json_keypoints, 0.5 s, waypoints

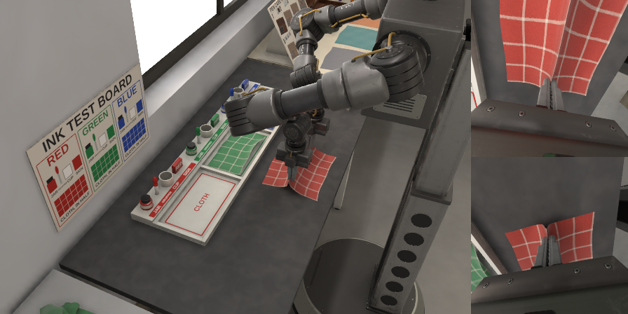R 301 -96 44, 0 0 -100, -100 6 0, 2. L 311 94 45, -1 0 -100, -100 6 1, 2. Base. Camera 67 1193 1075, 29 -70 -65, -92 -38 0
{"right": {"points": [300.4, -96.3, 164.2, 311.4, -96.5, 44.3, 289.6, -95.3, 44.2]}, "left": {"points": [311.7, 95.0, 165.0, 300.1, 95.2, 45.0, 321.9, 93.8, 44.9]}, "base": [0.0, 0.0, 0.000]}

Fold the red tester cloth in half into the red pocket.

{"right": {"points": [300.6, -95.9, 207.0, 311.1, -96.5, 87.0, 290.3, -95.3, 87.0]}, "left": {"points": [311.7, 94.8, 207.4, 300.7, 95.2, 87.5, 321.2, 93.9, 87.4]}}
